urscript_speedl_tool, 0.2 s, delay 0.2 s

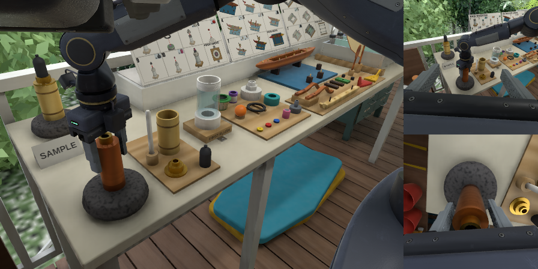R -182 342 460, 0 100 0, 50 0 87, 60. L -90 12 140, -19 27 94, 98 4 18, 110. Camera 456, 1 53 85, 100 -2 0

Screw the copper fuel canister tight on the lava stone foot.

speedl(in_tool([-0.001, 0.002, 0.002, 0.00, 0.00, -0.15]), a=5) # right
rq_move(115) # right
speedl(in_tool([0.000, 0.000, 0.000, 0.00, 0.00, 0.00]), a=5) # left
rq_move(0) # left
